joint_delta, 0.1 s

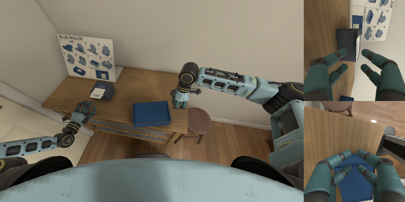R joints 74 46 -87 111 81 -88 -115, 408 -145 923, -8 0 -100, -100 -2 8, 10, tips 19 -13 131, 19 13 131, -19 13 131, -19 -13 131. L joints 48 85 -114 107 -85 -55 -21, 432 385 879, 97 -17 -18, 18 -3 98, 28, tips 19 22 131, 19 -22 132, -19 -22 131, -19 22 131. Torso joints 740. Base. Head 0 58. Camera 122 1 1426, 53 0 -85, 0 -100 0

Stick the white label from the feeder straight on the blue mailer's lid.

R500500500500500500500499t500501499i500501499m500500500r500500500 L504487506490510507497499t500500500i500501500m500501500r500500500 B500500500
